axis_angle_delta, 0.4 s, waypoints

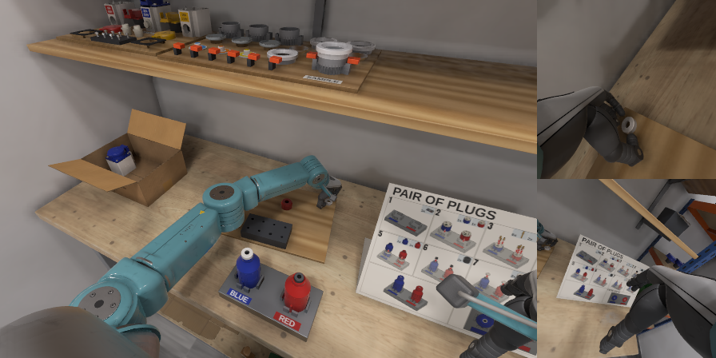R 492 -75 341, 9 11 -99, 99 6 10, 96, tips 15 -12 123, 21 106 124, 4 106 125. L 733 395 10, 0 0 -100, -98 -19 0, 25, tips 16 -19 107, 17 -75 107, 6 -43 74. Base. Camera 202 -31 668, 42 64 -65, 84 -55 0

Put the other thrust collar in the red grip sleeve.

right position: 0.0 0.0 0.0; rotation: 0.43 -0.90 0.02 0.5
left position: 0.0 0.0 -0.6; rotation: -0.51 0.11 -0.85 0.1; gripper: 2.0; thumb: 0.0 -0.4 0.0; index: 0.0 0.5 0.1; middle: -0.1 0.0 0.0
base: 0.0 0.0 0.0
